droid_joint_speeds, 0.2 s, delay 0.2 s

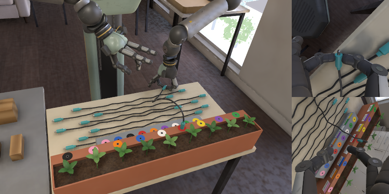R joints 98 48 -97 129 -50 -12 121, 499 -37 249, 35 52 -78, 57 55 62, 27, tips 0 -23 145, 23 103 129, 0 21 147, -23 100 132. L joints 80 43 -115 122 -67 -22 22, 357 195 -1, -1 1 -100, 81 59 0, 8, tips 0 11 127, 23 -79 145, 0 -15 129, -23 -80 144. Torso joints 746. Base. Camera 1162 -278 711, -70 32 -64, 36 93 7

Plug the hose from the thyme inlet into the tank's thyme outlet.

[-0.15, 0.00, 0.05, 0.09, 0.15, -0.17, 0.35, 0.79, 0.000, 0.000, 0.000, 0.000, 0.000, 0.000, 0.000, 0.000, 0.000, 0.000, 0.000, 0.000, 0.11, 0.06, 0.02, 0.20, -0.07, -0.13, 0.01, 1.00, 0.000, -0.040, -0.029, 0.000, -0.007, -0.006, 0.000, 0.060, -0.050, 0.000, -0.002, -0.004, 0.000, 0.000, 0.000, 0.00]
